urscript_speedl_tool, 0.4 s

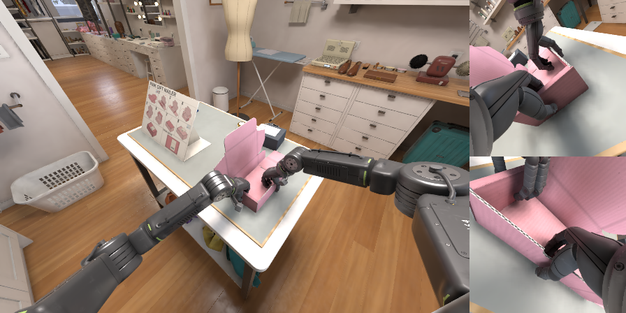R 152 576 435, 15 98 -13, -73 20 65, 33, tips 13 15 104, 18 60 104, 3 62 105, -10 57 102, -23 59 91. L 30 558 378, 6 100 7, -65 9 -76, 11, tips 14 -29 103, 16 -52 104, 3 -52 104, -10 -53 101, -24 -53 92. Base. Head 0 43. Camera 1404, 0 68 74, 100 0 0

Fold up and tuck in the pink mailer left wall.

speedl(in_tool([0.000, 0.000, 0.000, 0.00, 0.00, 0.00]), a=5) # right
rq_move(147) # right
set_thumb([0.000, 0.000, 0.000]) # right
set_index([0.000, 0.000, 0.000]) # right
set_middle([0.000, 0.000, 0.000]) # right
set_ring([0.000, 0.000, 0.000]) # right
set_little([0.000, 0.000, 0.000]) # right
speedl(in_tool([0.002, -0.008, -0.112, 0.00, 0.00, 0.00]), a=5) # left
rq_move(150) # left
set_thumb([-0.002, 0.036, 0.005]) # left
set_index([0.003, -0.022, 0.003]) # left
set_middle([0.000, -0.021, 0.003]) # left
set_ring([-0.001, -0.022, 0.003]) # left
set_little([0.000, -0.026, 0.000]) # left
set_base([0.000, 0.000, 0.000])
set_head([0.00, 0.00])
